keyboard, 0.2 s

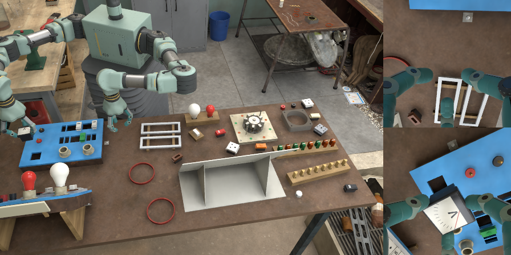R -678 914 832, 0 100 0, 71 0 71, 54, tips 0 -34 146, 28 18 146, -32 20 147. L -304 936 890, -1 100 -1, -64 0 77, 42, tips 0 29 147, 25 -14 147, -25 -15 147. Base. Camera 1903, 0 73 68, 100 -1 0

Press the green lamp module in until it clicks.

R> d3 f34 s9 e3 x15 L> d44 r15 s4 q10 x1
